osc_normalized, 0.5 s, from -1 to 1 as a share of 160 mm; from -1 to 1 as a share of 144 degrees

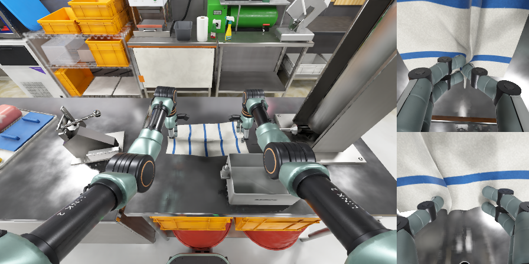R 668 -221 17, 0 0 -100, 100 2 0, 50, tips 0 -34 146, 12 33 146, -12 33 147. L 645 121 45, 0 0 -100, -100 -2 0, 0, tips 0 8 146, 12 -4 147, -12 -5 146. Base. Head 0 49. Camera 132 0 662, 65 0 -76, 0 -100 0

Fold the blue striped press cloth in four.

[0.002, -0.004, 0.005, 0.000, 0.000, 0.000, 0.36, 0.000, 0.030, -0.004, 0.000, -0.030, -0.005, 0.000, -0.035, -0.002, 0.000, 0.000, 0.000, 0.000, 0.000, 0.000, 1.00, 0.000, 0.000, 0.000, 0.000, 0.000, 0.000, 0.000, 0.000, 0.000, 0.000, 0.000, 0.000, 0.000, 0.000]
